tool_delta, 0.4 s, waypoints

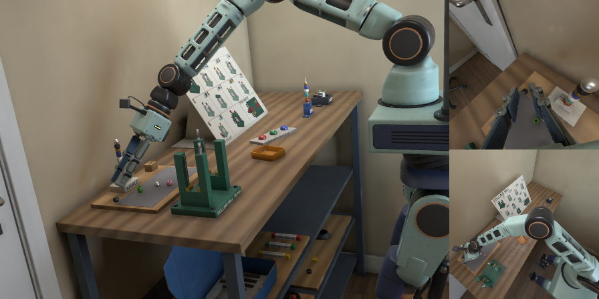R -316 443 1222, -57 75 -34, -51 0 86, 25. Base. Camera 516, -4 31 95, 99 12 0

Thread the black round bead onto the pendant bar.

R496498529500500500500
